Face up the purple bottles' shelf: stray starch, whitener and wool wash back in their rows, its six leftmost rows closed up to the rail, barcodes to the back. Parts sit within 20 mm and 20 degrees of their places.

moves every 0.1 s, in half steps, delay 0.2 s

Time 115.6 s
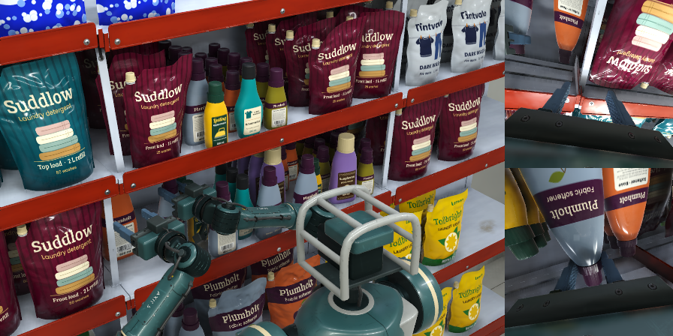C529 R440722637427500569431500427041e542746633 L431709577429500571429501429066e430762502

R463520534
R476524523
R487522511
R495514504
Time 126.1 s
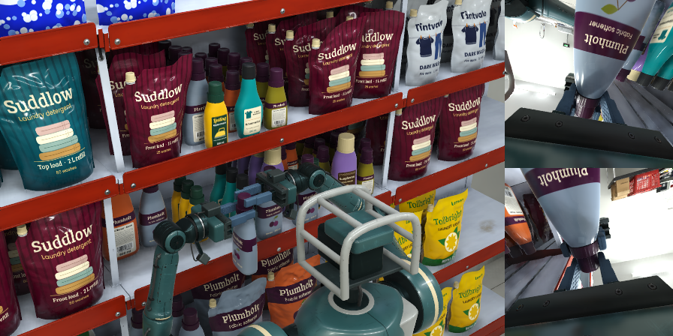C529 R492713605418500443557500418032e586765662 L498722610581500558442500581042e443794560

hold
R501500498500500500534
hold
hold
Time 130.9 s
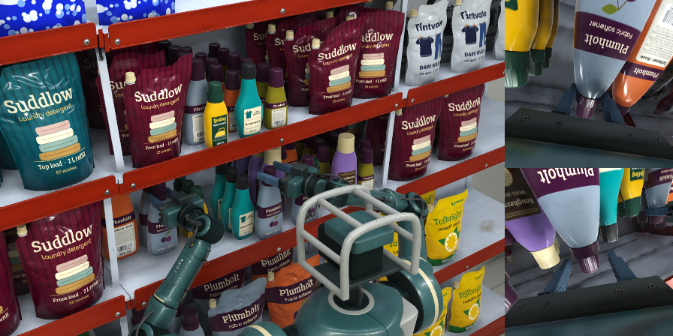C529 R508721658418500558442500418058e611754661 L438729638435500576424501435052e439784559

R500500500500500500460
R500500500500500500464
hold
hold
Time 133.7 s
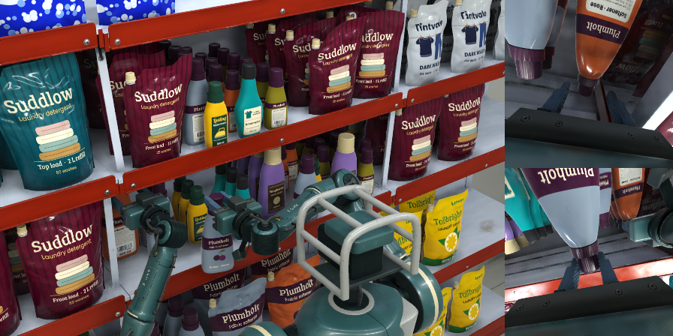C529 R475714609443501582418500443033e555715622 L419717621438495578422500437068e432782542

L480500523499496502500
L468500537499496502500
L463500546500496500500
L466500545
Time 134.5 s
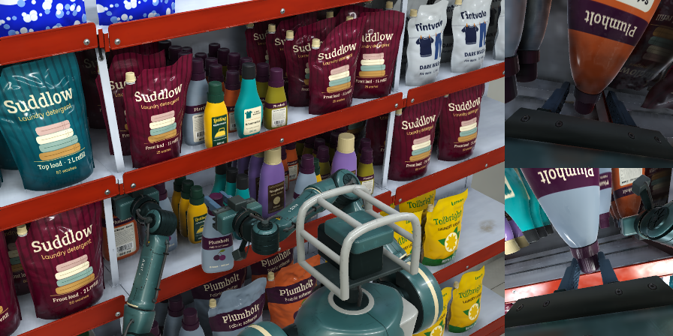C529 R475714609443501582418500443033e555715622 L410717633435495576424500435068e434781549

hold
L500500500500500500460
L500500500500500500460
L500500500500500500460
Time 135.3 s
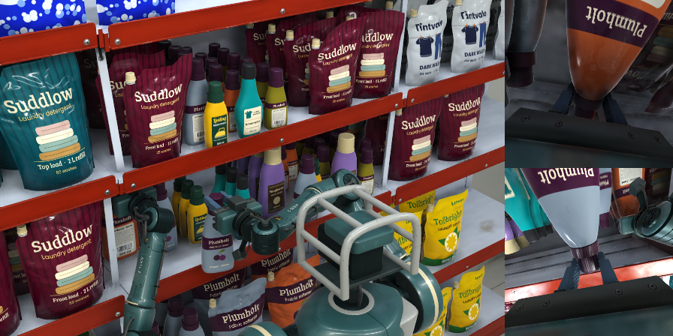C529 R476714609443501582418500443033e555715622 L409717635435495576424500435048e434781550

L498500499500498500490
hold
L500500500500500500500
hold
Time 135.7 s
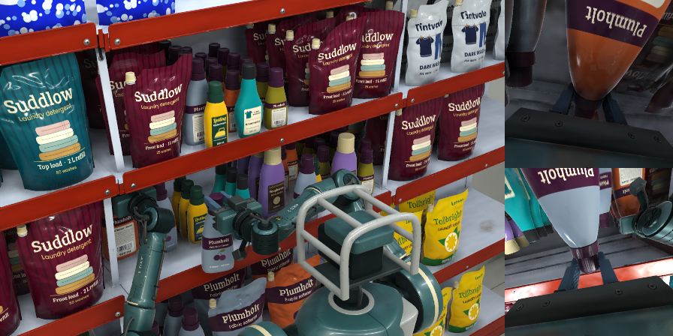C529 R476714609443501582418500443033e555715622 L409717635435495576424500435048e434781550

hold
hold
R498498499502502501500e501494494 L505490491
R496498500502500501500e506488490 L511480481
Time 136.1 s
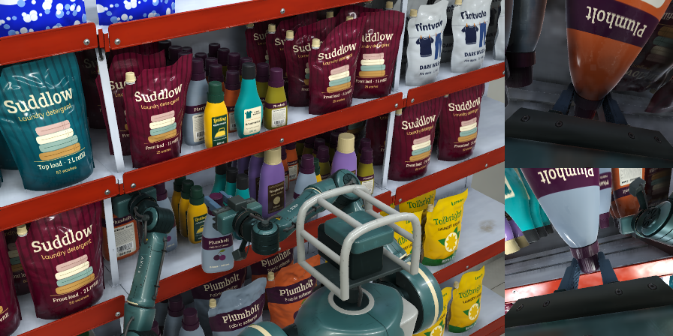C529 R476714609443501582418500443033e555715622 L409717635435495576424500435048e434781550

R486498504502496501500e511488492 L529470456
R474496513500492500500e508496502 L551464432
R449496526500484500500e501512519 L566470413
R422496541502476501500 L568480405
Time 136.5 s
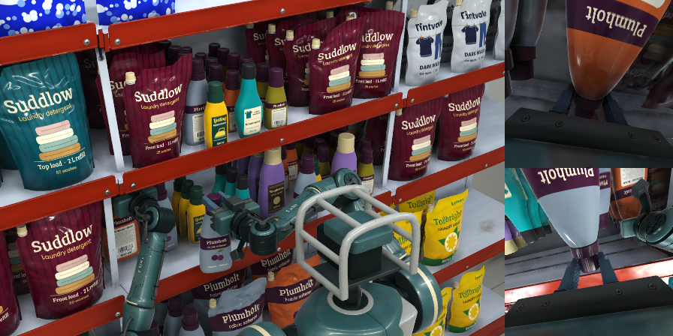C529 R473714610442500581419500442033e556713621 L412714629435496576424500435048e433779547

R407498552502472501500 L570488402e486488463
R404498554502470501500 L571492400e486486463
R416496545502472501500 L566494397e491480467
R432496536502478501500 L557492401502498501500
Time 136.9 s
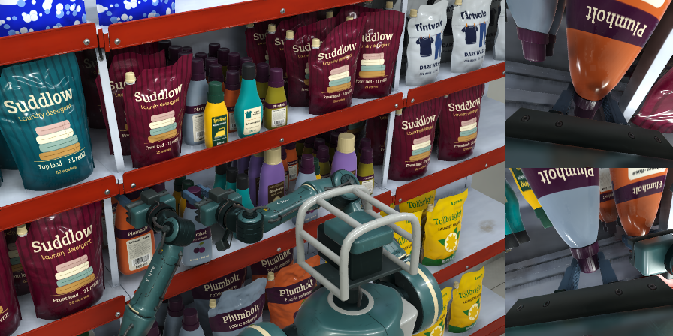C529 R456714619429500570430500429033e554720628 L427712608435496576424500435048e430776540

R455496523502484501500 L533490411502496501500e491476463
R474498513502490501500e492520510 L509490422502494501500e487476433
R488498505 L484486434501492503500e488478406
R496498500500498500500 L472486443502492501500e495488415
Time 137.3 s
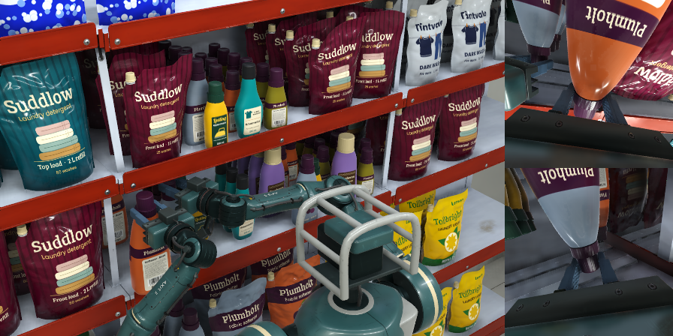C529 R443714626419500559441500419033e552725631 L436711589434496575425500434048e428772531

R501496498 L475486459502494501500
L484492475
L492494489
hold
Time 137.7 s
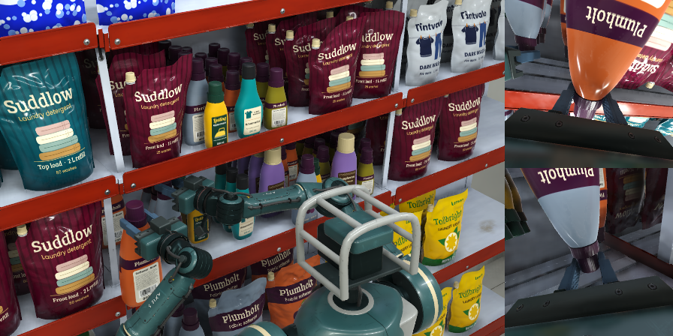C529 R441714627419500558442500419033e552726631 L431709578430495571429500430048e427770518

L501496498502498501500
L503496499
hold
hold
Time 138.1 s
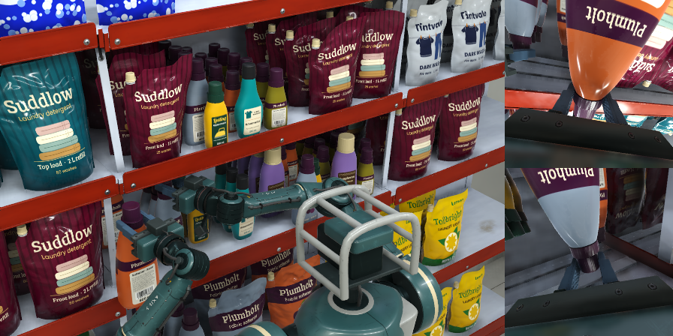C529 R442714627419500558442500419033e552726631 L430709577429495571429500429048e427771517

hold
R504496497
hold
hold
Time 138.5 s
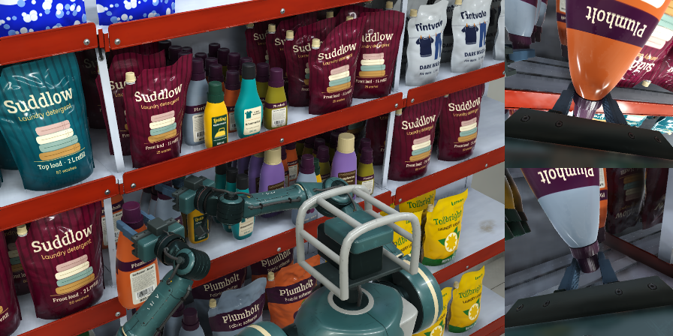C529 R442714627419500558442500419033e552726631 L430709577429495571429500429048e427771517

L502496497
hold
hold
hold
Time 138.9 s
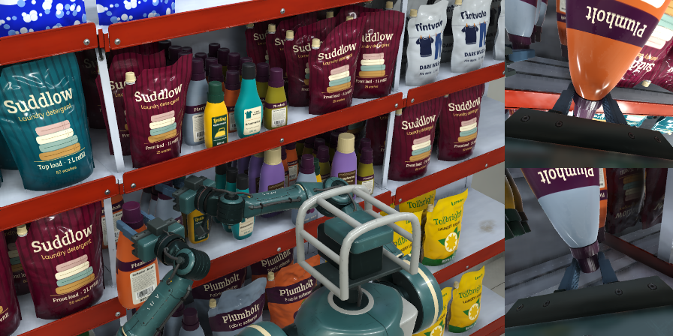C529 R442714627419500558442500419033e552725631 L430709577429495571429500429048e427771517

R503508499
R504518500
R503526502
R502526501
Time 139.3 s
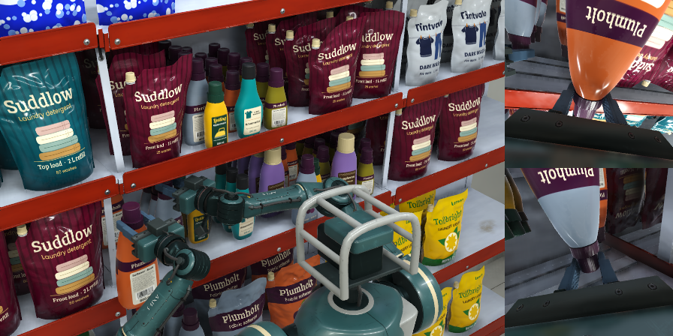C529 R442715626419500558442500419033e552726632 L430709577429495571429500429048e427771517

R501520498
R501512498
hold
R503500499500498500531
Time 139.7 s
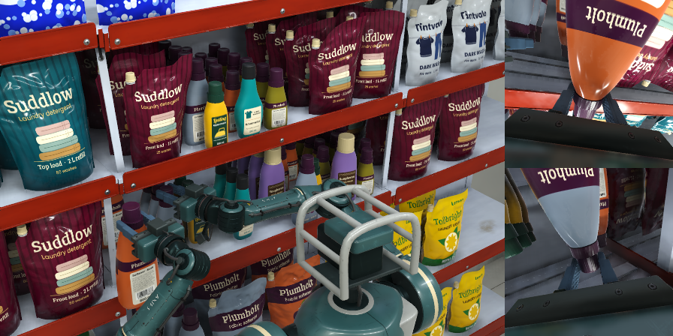C529 R442720627419500558442500419033e551729633 L430709577429495571429500429048e427771517

hold
hold
L502496501
hold
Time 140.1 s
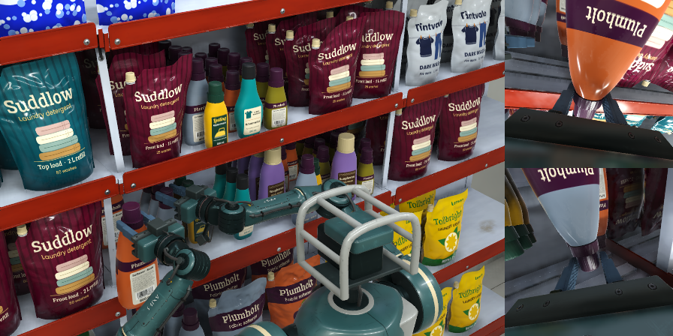C529 R442721627418500557443500418050e552729634 L430709577429495571429500429048e427771517

hold
hold
hold
R514500492 L510496506502502501500
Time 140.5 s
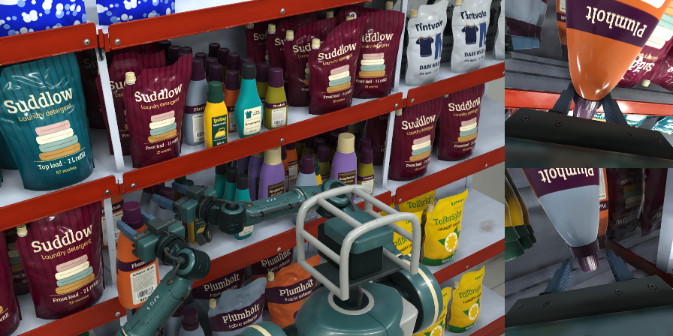C529 R442721627418500557443500418064e552729634 L430709577429495571429500429048e427771517

R528500483 L523496517
R544496483499502502500e523486508 L543496533502504501500e500470525
R558496491e533482514 L562498548500506500500e501450528
R581496511500506500500e554484530 L579498560500506500500e504436539
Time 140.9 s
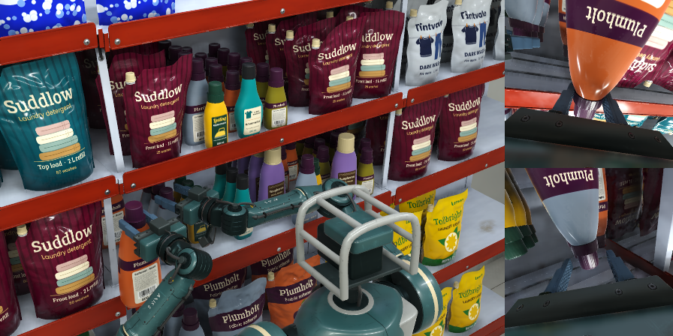C529 R446721624418500558442500418064e554727635 L433709580430495571428500430048e427768521

R602494531500508500500e571488541 L588498567502506501500e510426551
R612494546500510500500e582492546 L591498571502508501500e517422555
R614494550500512500500e590494543 L592498569500508500500e525418555
R614494550500512500500e593500538 L590498568500508500500e534414553
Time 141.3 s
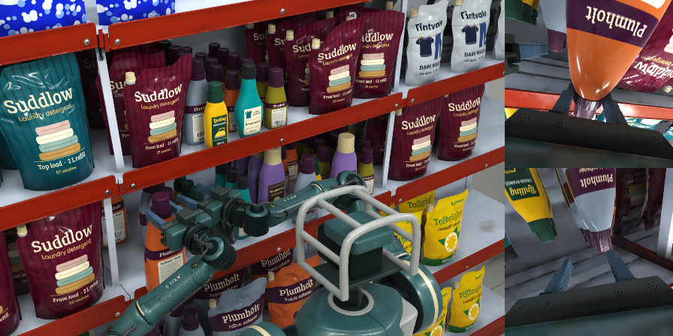C529 R464720628421499561439500421064e569725643 L450710593433494574426500433048e429753531

R615494548500512500500e598504534 L590496568502508501500e543414551
R616496551498512499500e603510529 L590496568502508501500e549414548
R616496551500512500500e608516523 L591498566500508500500e558414544
R616494551500512500500e609520517 L591498566500508500500e567418540
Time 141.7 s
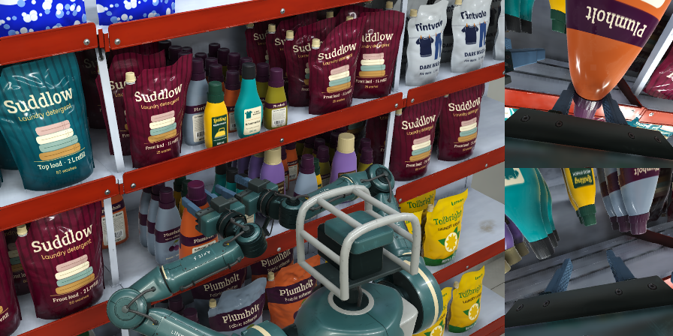C529 R488719638426499567433500426064e590725650 L470710608438494578422500437048e438734542

R614494550501512498500e613526510 L593496567502508501500e575420537
R614496550499510497500e614534504 L590494568502508501500e584424530
R615496548500510500500e615542495 L590494568500508500500e584438538
R615494548500512500500e615548486 L590494568500508500500e580462553
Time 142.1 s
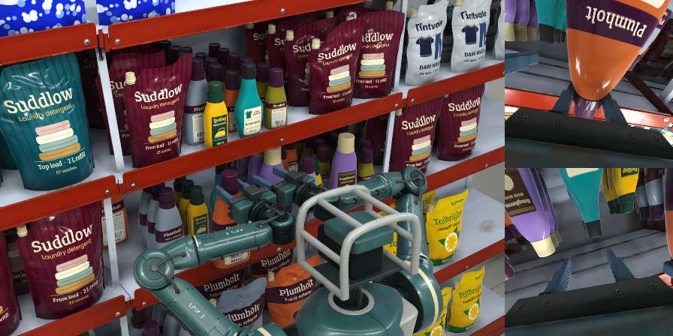C529 R513718649432499573427500432064e614731653 L489711622442494581419500441048e454717550

R614496547500512500500e611554477 L590496568500508500500e577482563
R614496547500512500500e607560468 L587496566502508501500e574492560
R608496544500510500500e596562462 L582496562502506501500e571498553
R592496537500508500500e579556461 L569496549502506501500e561502543
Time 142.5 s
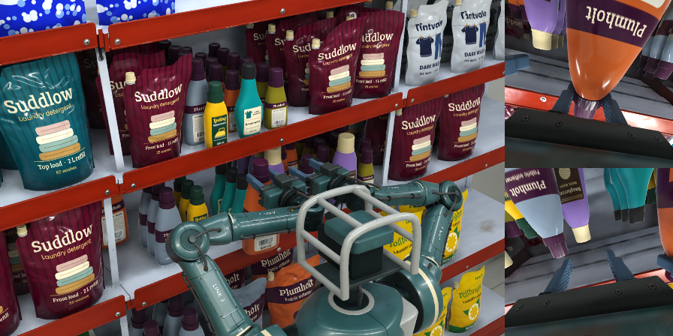C529 R537717660437500578422500437064e638743648 L509711637446495584416500445048e471712563

R573496529500508500500 L553496541e547502531
R548498520 L533494527500504500500e531502519
R530500512500504500500 L519494515e517502510
R515500506 L509496505e507502504
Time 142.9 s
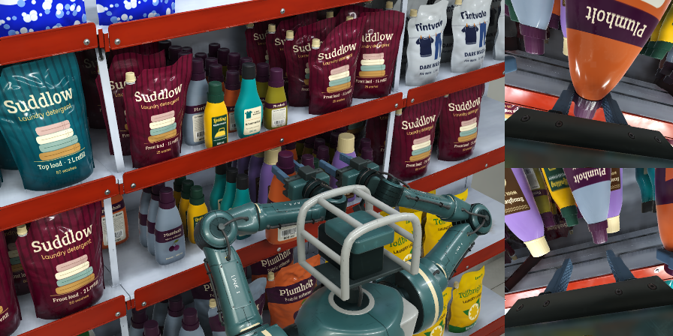C529 R555716667442500582418500442064e652753641 L522711648448494585414499448048e482712570

Le502500501
hold
hold
hold
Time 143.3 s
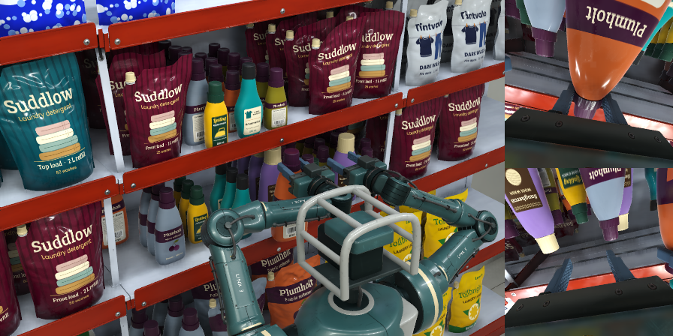C529 R558716668443499582418500443064e653754640 L524711649449495586414499449048e483712571

hold
R498500499 L498496499
hold
hold
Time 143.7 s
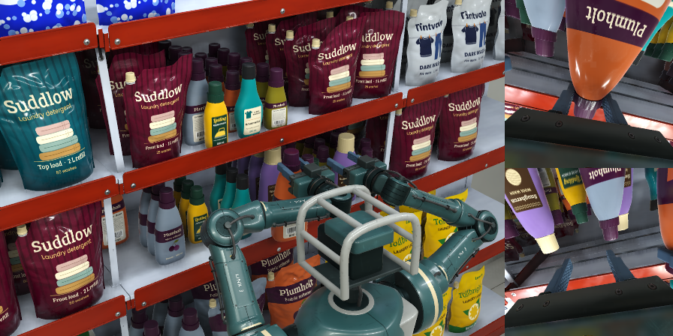C529 R558717668443500582418500443064e653754640 L524711649449495586414499449048e483712571

hold
L491496511503500499500
L480498528
L466498550
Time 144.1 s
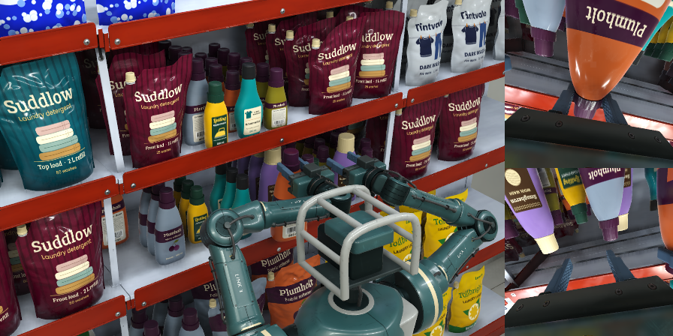C529 R558717668443500582418500443064e653754640 L524711649449495586414500449048e482713571

L457498561e485516510
L460498556e488514509
L471502541e492512507
L487514520e493510508
